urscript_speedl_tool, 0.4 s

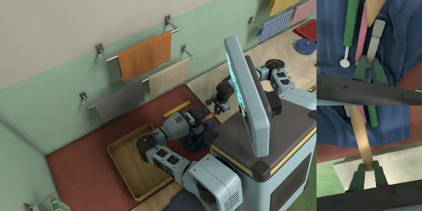R 319 1145 717, 0 100 0, -53 0 85, 21. L 165 1199 599, 0 100 -1, 54 -1 -84, 15. Base. Camera 1220, -3 83 55, 100 3 0

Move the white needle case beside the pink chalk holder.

speedl(in_tool([0.000, 0.000, 0.000, 0.00, 0.00, 0.00]), a=5) # right
rq_move(229) # right
speedl(in_tool([0.000, 0.000, 0.005, 0.00, 0.00, 0.00]), a=5) # left
rq_move(237) # left
set_base([0.000, 0.000, 0.000])
